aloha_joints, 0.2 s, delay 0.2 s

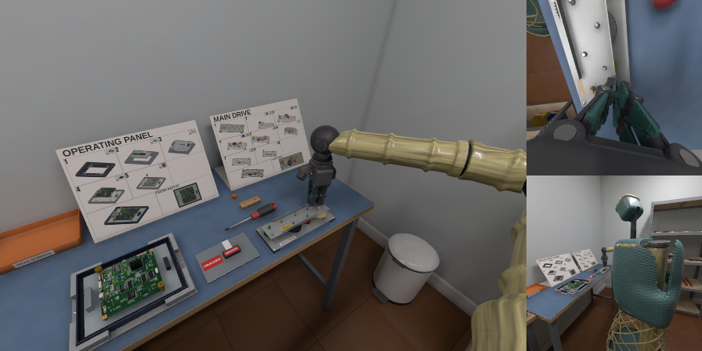R joints 104 70 73 112 93 85 -38, 662 -412 54, -1 0 -100, 98 -19 -1, 8. Torso joints 591. Base. Head -20 35. Camera 133 -30 606, 77 -27 -58, -33 -94 0
[1.816, 1.216, 1.272, 1.947, 1.629, 1.484, -0.660, 0.07, 0.591, 0.000, 0.000, 0.000, -0.341, 0.619]

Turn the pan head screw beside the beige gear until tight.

[1.822, 1.212, 1.264, 1.921, 1.628, 1.473, 0.153, 0.00, 0.590, 0.000, 0.000, 0.000, -0.341, 0.619]
